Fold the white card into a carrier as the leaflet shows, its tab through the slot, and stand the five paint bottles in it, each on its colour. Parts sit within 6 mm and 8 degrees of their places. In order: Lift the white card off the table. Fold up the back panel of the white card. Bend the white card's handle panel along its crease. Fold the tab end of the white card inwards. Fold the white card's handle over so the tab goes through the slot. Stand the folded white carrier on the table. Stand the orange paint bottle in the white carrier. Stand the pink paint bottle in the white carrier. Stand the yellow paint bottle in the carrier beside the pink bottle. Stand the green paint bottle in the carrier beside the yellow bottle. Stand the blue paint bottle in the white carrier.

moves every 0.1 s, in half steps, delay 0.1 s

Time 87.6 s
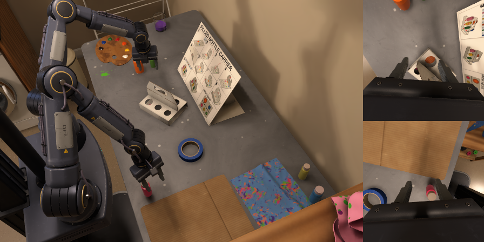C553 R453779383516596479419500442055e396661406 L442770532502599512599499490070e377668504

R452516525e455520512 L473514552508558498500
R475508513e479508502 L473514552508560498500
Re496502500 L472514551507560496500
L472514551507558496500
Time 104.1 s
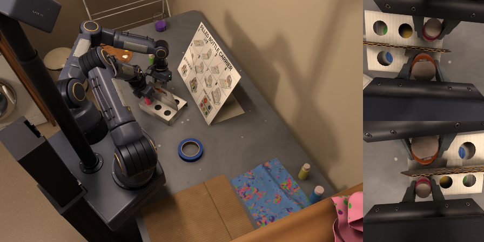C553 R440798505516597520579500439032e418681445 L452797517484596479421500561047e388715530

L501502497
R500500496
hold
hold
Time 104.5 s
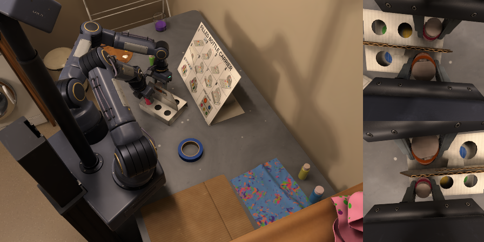C553 R440798505516597520579500439032e418681445 L452798517484597479421500561047e388715530

hold
hold
R499496498
hold
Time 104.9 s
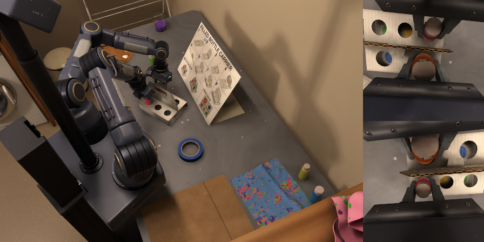C553 R440798505516597520579500439032e418681445 L452798517484597479421500561047e388715530

hold
R499498498
hold
R501498497500500500516 L499498498500500500516
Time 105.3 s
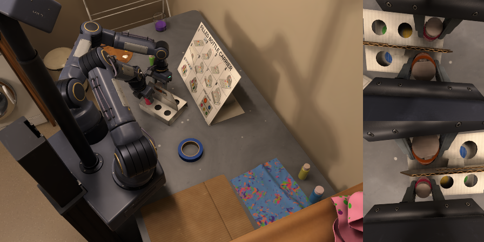C553 R440798505516597520579500439032e417681445 L452798517484597479421500561047e388715530

R501498497
hold
hold
L501498497
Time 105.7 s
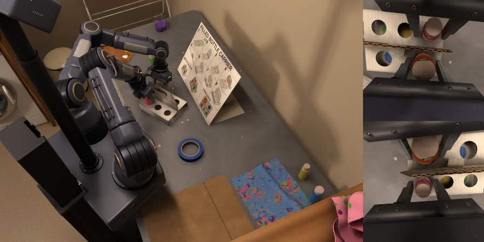C553 R440798505516597520579500439048e418681445 L452798517484596479421500561063e388715530

hold
R499496498 L501494497
R499478498 L501476497e496492500
R501452497 L501452497e491482500
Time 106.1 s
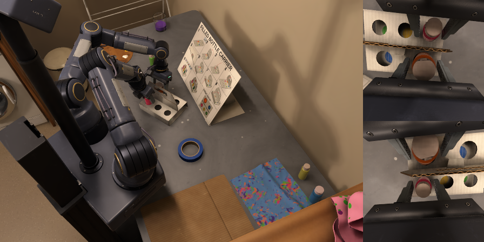C553 R440797506516597520579500439048e417680444 L453796517484596479421500561063e388715530

R502426495 L499430498
R503412494 L498418501
R514420484 L497426508500492500500
R529438469 L494446519500482500500
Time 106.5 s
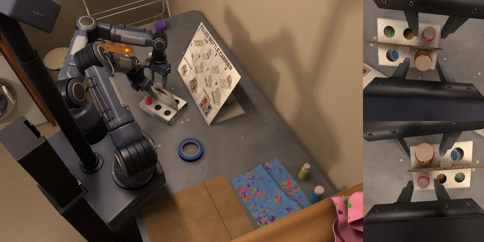C553 R441781504515597521579500439048e418669437 L452781517485597479420501559063e385706530

R552464448 L492470531500464500500e475488500
R568482431 L491486539500452500500e471500501
R577488419500502500500 L489496544500442500500e467504501
R578488416 L491500543500440500497
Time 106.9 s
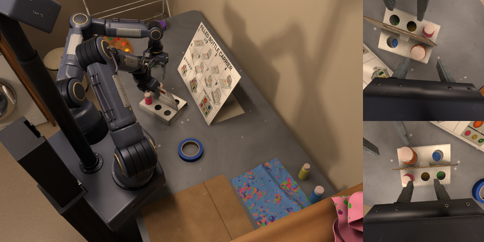C553 R454775491515597521579500439048e427658432 L451778526493597475405501530063e379704530

R579490418499502498500 L490502541500442500500
R583490416 L491502543503442501500
R581490417500504500500 L491504543501442502500
R580490415 L491502543500442500500e477502499
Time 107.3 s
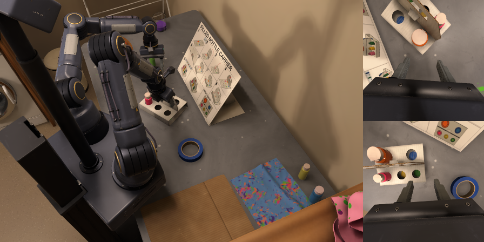C553 R471773474516597520578500438048e441650426 L449778535503597474401500489060e374703529

R582490414500504500500 L490502546502440499497e472506499
R581490417 L492502545502442499500
R579490418 L492502545500442500497
R579492418499504498503 L492502545500442500500
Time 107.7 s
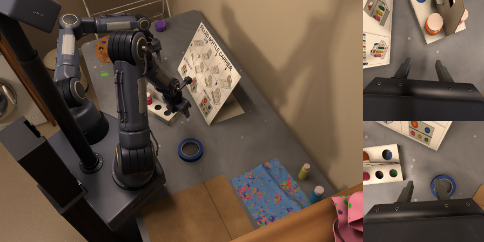C553 R488772457516597520577500436048e459644418 L447779545513597478415500448054e369704529

R583492416 L490502546502442499497
R584492420500504500500 L488502547502442499500
R587494425 L489502544500442500500
R593498431500502500500 L490502546500442500500e493500499
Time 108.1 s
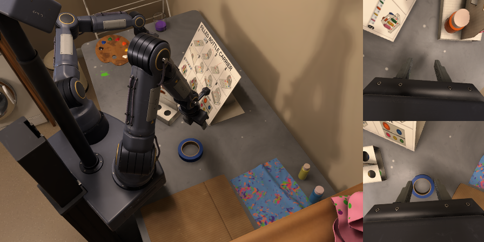C553 R505770441516597520576501435051e475642405 L445780555522597485444500417051e366702528

R596502438499502498500 L489502549500442500500e492498497
R600504445499504498500 L488502551500442500500e497498499
R602508453 L484502560503450501500e500504500
R609510459500504500500 L480504569503458501500e509512504
